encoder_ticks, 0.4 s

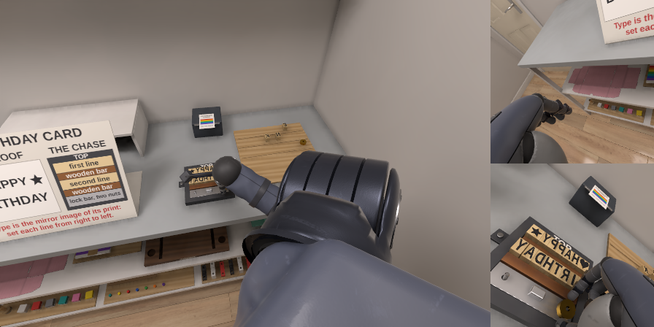R joints -17 22 13 123 -3 -85 50, 379 -426 36, 1 0 -100, 62 -79 0, 15, tips 16 26 124, 15 69 126, 7 44 66, -10 42 59, -22 41 52. L joints 57 46 -70 95 38 -62 54, 611 228 99, 0 0 -100, -100 0 0, 96, tips 15 12 123, 21 -106 124, 4 -106 125, -13 -107 122, -28 -104 102. Torso joints 795. Base. Head -60 48. Camera 90 -68 654, 33 -58 -75, -87 -50 0
1858,2300,2200,3448,2017,1081,2619,15,16,26,124,15,69,126,7,44,66,-10,42,59,-22,41,52,2697,2574,1246,3129,2485,1339,2659,96,15,12,123,21,-106,124,4,-106,125,-13,-107,122,-28,-104,102,795,0,0,2048,1362,2597

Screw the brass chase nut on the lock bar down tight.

1699,2524,2260,3404,2444,1396,2246,16,15,25,124,15,68,126,7,44,71,-10,40,64,-21,39,58,2697,2573,1246,3125,2486,1341,2657,96,15,12,123,21,-106,124,4,-106,125,-13,-107,122,-28,-104,102,795,0,0,2048,1363,2597
